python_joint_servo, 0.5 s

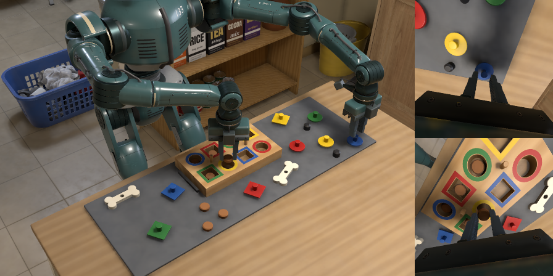R joints 98 14 -104 83 -81 79 -79, 486 -24 79, 0 0 -100, 57 82 0, 26. L joints 91 36 -102 45 99 -82 8, 610 374 58, 0 0 -100, 0 100 0, 27. Torso joints 399. Base. Camera 1353 -683 1073, -63 43 -65, 57 82 -2
right.servo_j([1.709, 0.252, -1.820, 1.452, -1.407, 1.376, -1.372])
right.gripper.move(0.026)
left.servo_j([1.584, 0.631, -1.780, 0.781, 1.723, -1.435, 0.140])
left.gripper.move(0.027)
torso.move(0.399)
base.move(0.000, 0.000, 0.000)

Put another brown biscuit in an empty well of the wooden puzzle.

right.servo_j([1.694, 0.252, -1.828, 1.451, -1.420, 1.361, -1.372])
right.gripper.move(0.023)
